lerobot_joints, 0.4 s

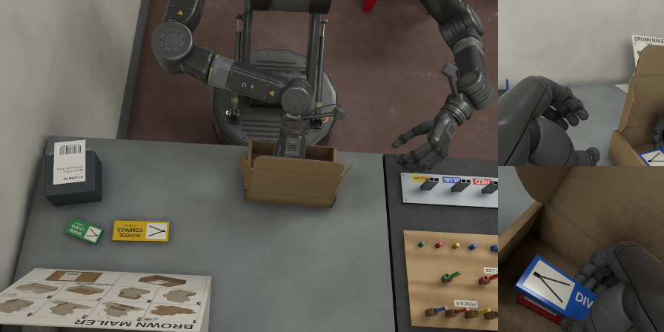R joints 83 14 -89 89 40 -80 81, 565 13 793, -1 0 -100, 100 -4 -1, 40, tips 15 18 124, 22 72 125, 4 73 125, -12 72 122, -27 69 109. L joints 27 47 -6 102 90 -47 12, 552 248 919, 20 -77 -60, -93 4 -36, 35, tips 15 -22 125, 21 -72 125, 4 -72 125, -12 -72 122, -27 -75 109. Torso joints 210. Base. Camera 1062 -107 1920, -41 1 -91, -4 100 3
{"right_j1.pos": 83.3, "right_j2.pos": 14.3, "right_j3.pos": -88.6, "right_j4.pos": 88.5, "right_j5.pos": 40.4, "right_j6.pos": -80.0, "right_j7.pos": 80.7, "right_grip.pos": 41, "right_thumb_x.pos": 15.1, "right_thumb_y.pos": 17.7, "right_thumb_z.pos": 124.3, "right_index_x.pos": 21.5, "right_index_y.pos": 72.4, "right_index_z.pos": 125.5, "right_middle_x.pos": 4.4, "right_middle_y.pos": 72.6, "right_middle_z.pos": 125.1, "right_ring_x.pos": -12.1, "right_ring_y.pos": 72.4, "right_ring_z.pos": 121.6, "right_little_x.pos": -27.3, "right_little_y.pos": 69.4, "right_little_z.pos": 109.1, "left_j1.pos": 27.0, "left_j2.pos": 47.5, "left_j3.pos": -5.8, "left_j4.pos": 102.1, "left_j5.pos": 89.7, "left_j6.pos": -47.0, "left_j7.pos": 12.1, "left_grip.pos": 37, "left_thumb_x.pos": 14.9, "left_thumb_y.pos": -21.7, "left_thumb_z.pos": 124.7, "left_index_x.pos": 20.6, "left_index_y.pos": -71.5, "left_index_z.pos": 125.4, "left_middle_x.pos": 4.2, "left_middle_y.pos": -72.1, "left_middle_z.pos": 125.2, "left_ring_x.pos": -12.2, "left_ring_y.pos": -72.3, "left_ring_z.pos": 121.9, "left_little_x.pos": -27.2, "left_little_y.pos": -74.6, "left_little_z.pos": 109.4, "t1.pos": 209.8, "forward.pos": 0.0, "left.pos": 0.0, "turn_left.pos": 0.0}

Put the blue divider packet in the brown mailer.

{"right_j1.pos": 82.1, "right_j2.pos": 14.3, "right_j3.pos": -89.2, "right_j4.pos": 88.1, "right_j5.pos": 39.0, "right_j6.pos": -79.0, "right_j7.pos": 81.2, "right_grip.pos": 26, "right_thumb_x.pos": 15.5, "right_thumb_y.pos": 31.9, "right_thumb_z.pos": 122.2, "right_index_x.pos": 21.2, "right_index_y.pos": 64.5, "right_index_z.pos": 124.1, "right_middle_x.pos": 4.6, "right_middle_y.pos": 68.5, "right_middle_z.pos": 124.1, "right_ring_x.pos": -12.7, "right_ring_y.pos": 70.6, "right_ring_z.pos": 121.8, "right_little_x.pos": -27.3, "right_little_y.pos": 69.2, "right_little_z.pos": 109.1, "left_j1.pos": 27.0, "left_j2.pos": 47.5, "left_j3.pos": -5.8, "left_j4.pos": 102.1, "left_j5.pos": 89.8, "left_j6.pos": -47.1, "left_j7.pos": 12.1, "left_grip.pos": 37, "left_thumb_x.pos": 15.0, "left_thumb_y.pos": -21.5, "left_thumb_z.pos": 124.8, "left_index_x.pos": 20.6, "left_index_y.pos": -71.6, "left_index_z.pos": 125.4, "left_middle_x.pos": 4.2, "left_middle_y.pos": -71.5, "left_middle_z.pos": 125.2, "left_ring_x.pos": -12.2, "left_ring_y.pos": -71.6, "left_ring_z.pos": 121.8, "left_little_x.pos": -27.2, "left_little_y.pos": -74.8, "left_little_z.pos": 109.4, "t1.pos": 209.6, "forward.pos": 0.0, "left.pos": 0.0, "turn_left.pos": 0.0}
